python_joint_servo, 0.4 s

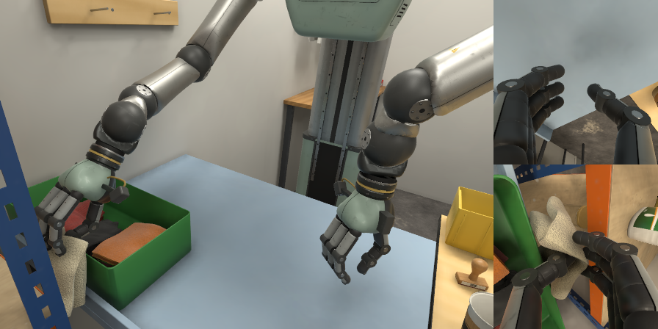R joints 31 19 -35 68 -13 -47 47, 754 -200 148, 67 0 -74, 74 0 67, 6, tips 0 -8 142, 23 6 145, 0 15 148, -23 6 145. L joints 79 41 -120 103 -50 -23 103, 468 223 114, 14 0 -99, -70 71 -10, 28, tips 0 24 145, 23 -22 147, 0 -22 146, -23 -22 147. Torso joints 939. Base. Camera 922 271 506, -76 -47 -44, -55 83 5
right.servo_j([0.542, 0.329, -0.602, 1.178, -0.223, -0.816, 0.829])
right.gripper.move(0.006)
right.move_thumb(0.000, -0.008, 0.142)
right.move_index(0.023, 0.006, 0.145)
right.move_middle(0.000, 0.015, 0.148)
right.move_ring(-0.023, 0.006, 0.145)
left.servo_j([1.376, 0.716, -2.096, 1.799, -0.879, -0.405, 1.790])
left.gripper.move(0.028)
left.move_thumb(0.000, 0.024, 0.145)
left.move_index(0.023, -0.022, 0.147)
left.move_middle(0.000, -0.022, 0.146)
left.move_ring(-0.023, -0.022, 0.147)
torso.move(0.939)
base.move(0.000, 0.000, 0.000)

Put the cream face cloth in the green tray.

right.servo_j([0.481, 0.363, -0.615, 1.268, -0.221, -0.839, 0.863])
right.gripper.move(0.000)
right.move_thumb(0.000, 0.001, 0.138)
right.move_index(0.023, 0.003, 0.144)
right.move_middle(0.000, 0.002, 0.143)
right.move_ring(-0.023, 0.003, 0.143)
left.gripper.move(0.029)
left.move_index(0.023, -0.022, 0.146)
left.move_middle(0.000, -0.023, 0.146)
